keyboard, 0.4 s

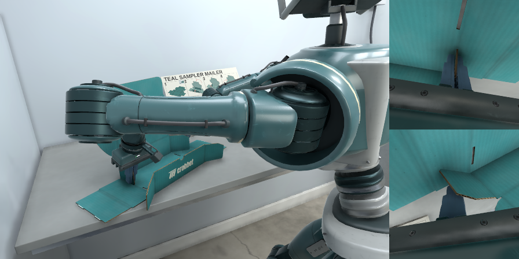R -73 383 976, -60 80 -4, -49 -41 -76, 0. L -227 398 722, -25 94 23, -66 1 -75, 2. Base. Camera 421, -2 33 94, 100 7 0

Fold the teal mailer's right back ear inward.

R> a10 f5 s67 i6 e2 l11 L> x2
